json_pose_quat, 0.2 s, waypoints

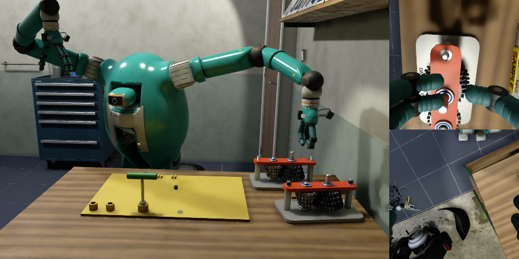R 314 -198 402, 0 0 -100, 0 100 0, 126, tips 0 -75 146, 12 74 147, -12 74 147. L 103 773 146, 1 1 -100, 91 42 1, 20, tips 0 19 130, 12 -18 131, -12 -18 130. Base. Camera 1348 933 507, -87 -42 -24, -44 90 1
{"right": {"position": [0.314, -0.198, 0.402], "rotation": [0.001, 0.000, 1.000, 0.000], "gripper": 0.126, "thumb": [0.000, -0.075, 0.146], "index": [0.012, 0.074, 0.147], "middle": [-0.012, 0.074, 0.147]}, "left": {"position": [0.103, 0.773, 0.146], "rotation": [0.000, -0.537, -0.843, -0.006], "gripper": 0.020, "thumb": [0.000, 0.019, 0.130], "index": [0.012, -0.018, 0.131], "middle": [-0.012, -0.018, 0.130]}, "base": [0.000, 0.000, 0.000]}

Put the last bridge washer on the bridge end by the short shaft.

{"right": {"position": [0.315, -0.198, 0.402]}, "left": {"position": [0.145, 0.741, 0.153], "rotation": [0.000, -0.538, -0.843, -0.004], "index": [0.012, -0.018, 0.130]}}
